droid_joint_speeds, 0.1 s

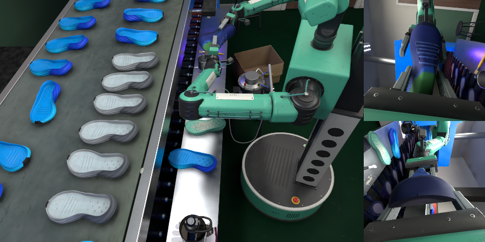R joints 83 76 -93 112 -4 43 -16, 535 -236 1039, 19 98 -9, -12 11 99, 96. L joints 92 20 -112 106 -70 -29 -117, 548 -178 1029, 25 -96 10, 10 -8 -99, 54. Torso joints 574. Base. Camera 151 981 1920, 32 -53 -78, -92 -38 -11

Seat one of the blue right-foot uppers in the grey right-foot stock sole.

[0.00, 0.00, 0.00, 0.00, 0.00, 0.00, 0.00, 0.00, 0.00, 0.00, 0.00, 0.00, 0.00, 0.00, 0.00, 0.60, 0.000, 0.000, 0.000, 0.00]
